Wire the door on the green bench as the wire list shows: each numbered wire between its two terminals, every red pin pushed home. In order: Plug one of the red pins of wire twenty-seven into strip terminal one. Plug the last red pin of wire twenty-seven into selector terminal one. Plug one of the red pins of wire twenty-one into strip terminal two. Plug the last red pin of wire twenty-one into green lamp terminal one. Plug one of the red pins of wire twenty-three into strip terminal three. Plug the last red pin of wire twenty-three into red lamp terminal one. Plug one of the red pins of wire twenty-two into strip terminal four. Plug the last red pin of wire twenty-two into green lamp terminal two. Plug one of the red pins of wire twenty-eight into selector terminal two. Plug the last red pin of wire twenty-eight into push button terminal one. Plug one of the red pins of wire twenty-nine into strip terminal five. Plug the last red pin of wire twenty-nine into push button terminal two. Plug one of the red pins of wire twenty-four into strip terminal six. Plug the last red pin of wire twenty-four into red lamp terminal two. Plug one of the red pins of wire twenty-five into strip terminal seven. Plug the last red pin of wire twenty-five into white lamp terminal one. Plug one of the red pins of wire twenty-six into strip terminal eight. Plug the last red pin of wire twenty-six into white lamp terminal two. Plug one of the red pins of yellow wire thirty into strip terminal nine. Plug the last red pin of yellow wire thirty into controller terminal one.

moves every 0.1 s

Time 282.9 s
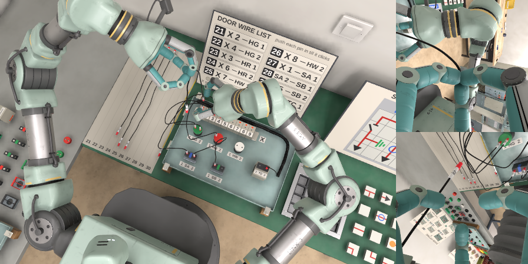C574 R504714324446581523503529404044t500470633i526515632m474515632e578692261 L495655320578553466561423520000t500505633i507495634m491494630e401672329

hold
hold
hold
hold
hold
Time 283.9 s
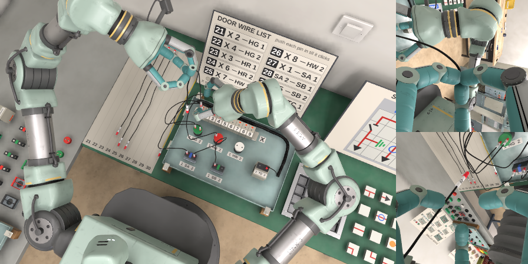C574 R504714324446581523503529404044t500470633i526515632m474515632e578692261 L495655320578553466561423520000t500505633i507495634m491494630e401672329

hold
hold
hold
hold
hold
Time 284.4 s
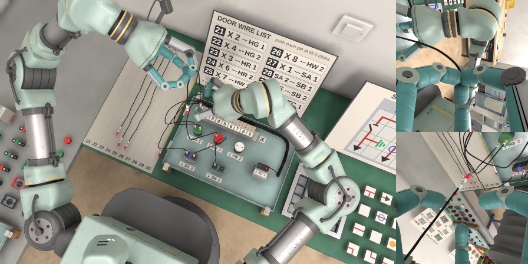C574 R504714324446581523503529404044t500470633i526515632m474515632e578692261 L495655320578553466561423520000t500505633i507495634m491494630e401672329

hold
hold
hold
hold
hold
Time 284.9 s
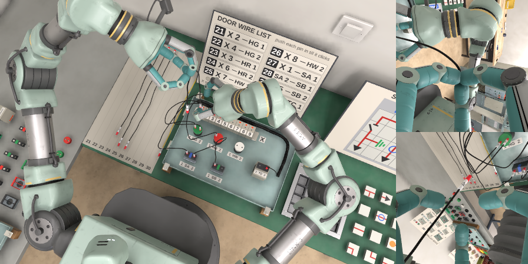C574 R504714324446581523503529404044t500470633i526515632m474515632e578692261 L495655320578553466561423520000t500505633i507495634m491494630e401672329

hold
R498510502501500500500t500501500i497499500m503499500
R496520506502500500500t500503500i496498500m504498500
R493527508m504498500
R491524508t500504499i498498499m502498499
R488519507501501500500t500509496i490494494m510494494
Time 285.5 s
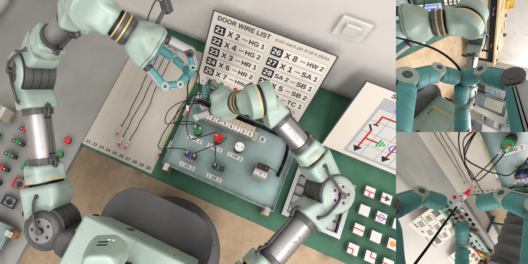C574 R502722327446581524503531405036t500473633i522513632m478513632e577697262 L495655320578553466561423520000t500505633i507495634m491494630e401672329

R486515506t500502499i497498499m503498499
R489508503t500506497i490495495m510495495
Rt500497502i505503503m496503503
hold
hold
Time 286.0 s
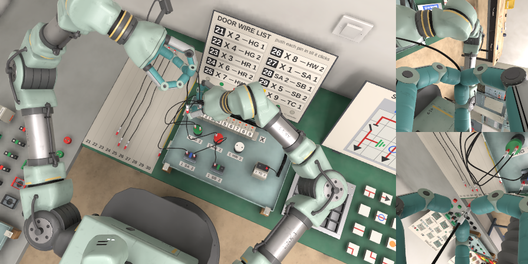C574 R498726329447581525502531405028t500477632i519511631m482511631e574700264 L495655320578553466561423520000t500505633i507495634m491494630e401672329

hold
R500499499
hold
R500499498t500503500i498499500m501499500
R501498497t500509496i490494495m509494495
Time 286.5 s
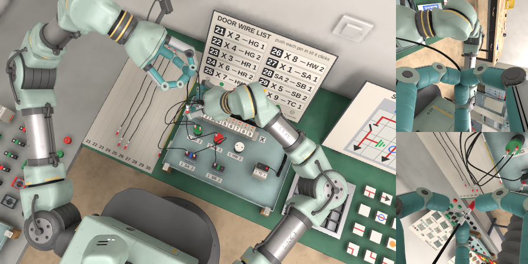C574 R498726329446581525502531405031t500477632i521512632m480512632e574700264 L495655320578553466561423520000t500505633i507495634m491494630e401672329

R501498496t500506500i496498500m504498500
Ri497498501m503498501
Rt500501502i499499503m501499503
Rt500502501i497498501m503498501
Rt500504500i496498500m504498500
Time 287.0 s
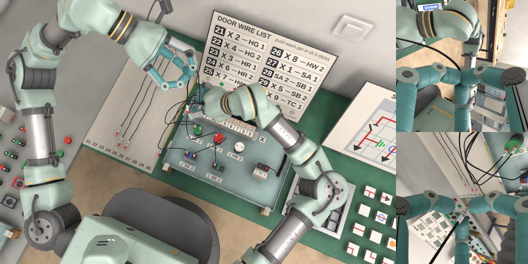C574 R498726329446581525502531405017t500483633i515508633m486508632e575700264 L495655320578553466561423520000t500505633i507495634m491494630e401672329

Rt500504500i496498500m504498500
Rt500504500i496498500m504498500
Rt500504500i496498500m504498500
Rt500504500i496498500m504498500
Rt500504500i496497500m504497500
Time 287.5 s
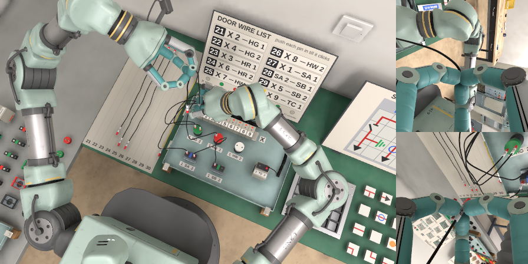C574 R498726329446581525502531405005t500489633i509505633m491506633e575700264 L495655320578553466561423520000t500505633i507495634m491494630e401672329

Rt500499500i496497500m500499500
Rt500499500i495497500
Rt500505497i495497496m507496495
Rt500514491i487493487m516491486
Rt500515489i485492484m519489483
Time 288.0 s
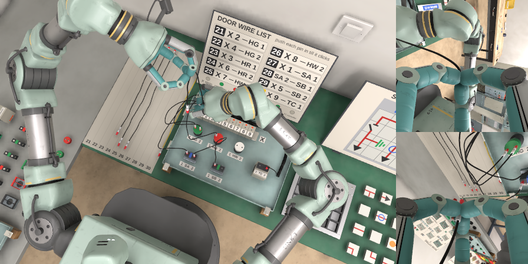C574 R498726329446581525502531405000t500491632i505503632m492505632e575700264 L495655320578553466561423520000t500505633i507495634m491494630e401672329

Ri486492486m517489484
R505502500499500497500t500513490 L501505501
R515507502497500493500 L504516505
R526514505495500488500m517488484 L506529511
R535519508493500485500 L508539516
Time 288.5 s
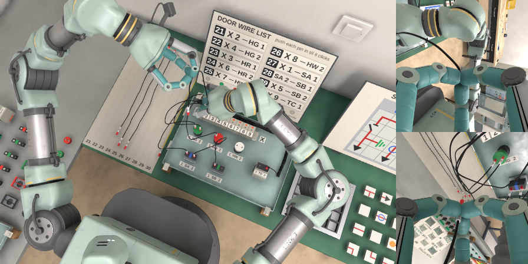C574 R504730330454586522505527404000t500491632i505503632m492505632e575697264 L497661322578553466561423520000t500505633i507495634m491494630e400676330

R540524509491500482500 L508547519
R541527509491500481500i485492485 L507553520
R537531508492500482500t500514489m518487483 L503556518
R529534506494500486500i484491484m518487482 L498557515
R520537503495500489500m519487482 L491558512
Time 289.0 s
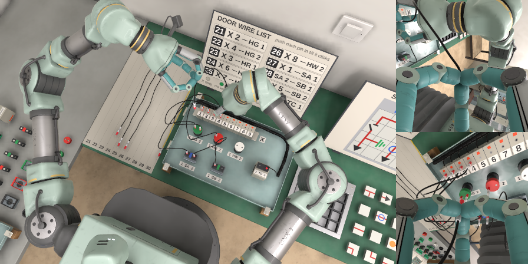C574 R520742334476596511510514401000t500491632i505503632m492505632e571692267 L499683330578553466561423520000t500505633i507495634m491494630e397691332

R511539501497500493500t500515488i484491483m519486481 L483559510
R506540500498500495500 L478560508
R503542500498500496500t500516487i483490482m520486480 L475560507
R502539499i482490481 L477557507
R502535499499500497500m520485479 L479551506
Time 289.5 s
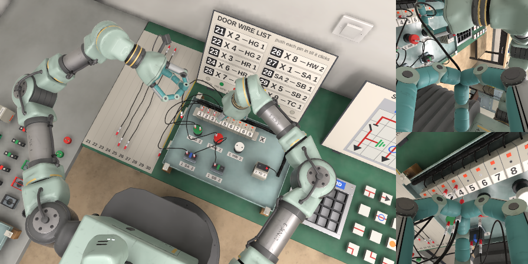C574 R524762334484599507511508401000t500491632i505503632m492505632e569699269 L489713335578553466561423520000t500505633i507495634m491494630e385708329

R502524499t500517486i482490480m521485478 L485537504
R502512499 L492520501
R501503498i481489479m521484477
Rt500518485
Ri480489478m522484476
